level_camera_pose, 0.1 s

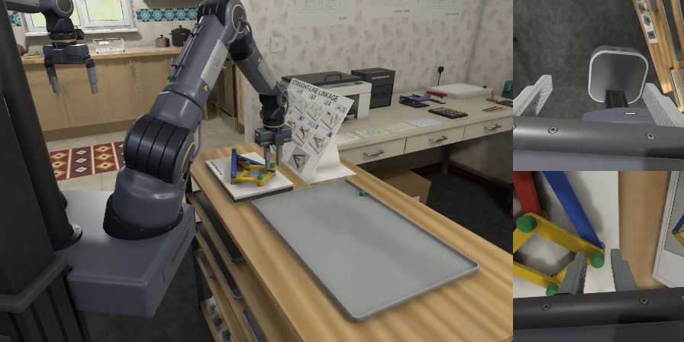R 45 469 1058, 0 100 0, 91 1 41, 29. L -534 209 1033, 0 100 0, 99 0 -14, 110. Base. Camera 536, -1 42 91, 100 2 0
R511617514500600500591501541029 L367552508500600500599500486110 B500500500

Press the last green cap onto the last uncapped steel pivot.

R512614514499600500592501539031
